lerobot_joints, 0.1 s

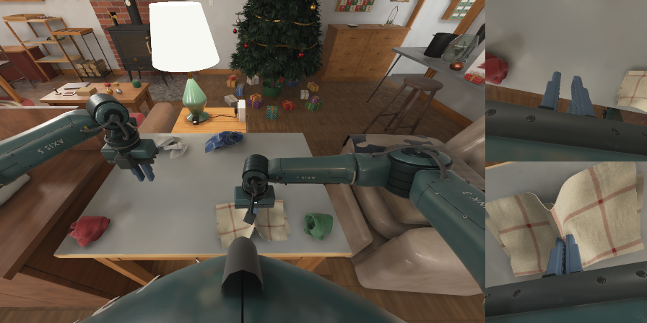R joints 72 21 -98 99 -110 79 -101, 396 -32 796, 0 0 -100, -4 100 0, 2. L joints 65 56 -64 105 -102 98 45, 447 282 921, -1 0 -100, 1 -100 0, 18. Torso joints 389. Base. Head 0 45. Camera 111 0 1320, 71 0 -71, 0 -100 0
{"right_j1.pos": 71.7, "right_j2.pos": 20.6, "right_j3.pos": -97.9, "right_j4.pos": 98.7, "right_j5.pos": -109.7, "right_j6.pos": 78.6, "right_j7.pos": -101.2, "right_grip.pos": 2, "left_j1.pos": 64.6, "left_j2.pos": 56.2, "left_j3.pos": -63.7, "left_j4.pos": 104.9, "left_j5.pos": -102.0, "left_j6.pos": 98.4, "left_j7.pos": 45.4, "left_grip.pos": 16, "t1.pos": 389.5, "forward.pos": 0.0, "left.pos": 0.0, "turn_left.pos": 0.0, "pan.pos": 0.0, "tilt.pos": 45.1}

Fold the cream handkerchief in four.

{"right_j1.pos": 73.1, "right_j2.pos": 20.6, "right_j3.pos": -96.9, "right_j4.pos": 99.5, "right_j5.pos": -107.8, "right_j6.pos": 80.5, "right_j7.pos": -100.6, "right_grip.pos": 3, "left_j1.pos": 64.6, "left_j2.pos": 56.2, "left_j3.pos": -63.7, "left_j4.pos": 104.9, "left_j5.pos": -102.0, "left_j6.pos": 98.4, "left_j7.pos": 45.4, "left_grip.pos": 16, "t1.pos": 389.5, "forward.pos": 0.0, "left.pos": 0.1, "turn_left.pos": 0.0, "pan.pos": 0.0, "tilt.pos": 45.1}
